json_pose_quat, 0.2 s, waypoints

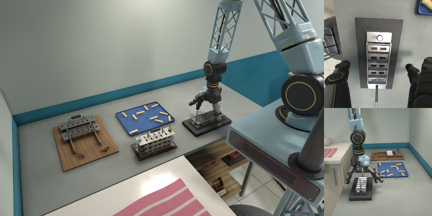R 496 -39 883, 0 0 -100, 99 -11 0, 152, tips 0 -91 177, 30 122 159, 0 90 178, -30 123 158. Base. Camera -162 745 1590, 67 -49 -56, -58 -82 1
{"arm": {"position": [0.496, -0.039, 0.883], "rotation": [0.003, 0.744, 0.668, 0.000], "gripper": 0.152, "thumb": [0.000, -0.091, 0.177], "index": [0.030, 0.122, 0.159], "middle": [0.000, 0.090, 0.178], "ring": [-0.030, 0.123, 0.158]}, "base": [0.000, 0.000, 0.000]}

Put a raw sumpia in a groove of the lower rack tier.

{"arm": {"position": [0.496, -0.039, 0.892], "gripper": 0.149, "thumb": [0.000, -0.086, 0.177], "index": [0.030, 0.125, 0.157], "middle": [0.000, 0.083, 0.178], "ring": [-0.030, 0.125, 0.157]}}
